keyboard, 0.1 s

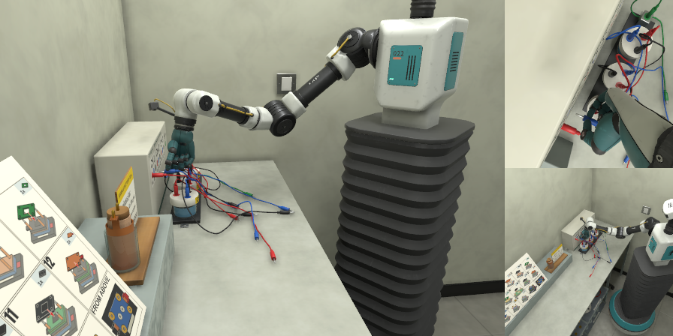R -246 364 1006, -17 62 -77, -7 77 64, 0, tips 19 36 107, 19 56 110, 7 46 62, -10 44 56, -22 42 51. Base. Camera 512, 0 33 95, 100 0 0

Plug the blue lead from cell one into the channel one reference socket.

> a2 f1 x1
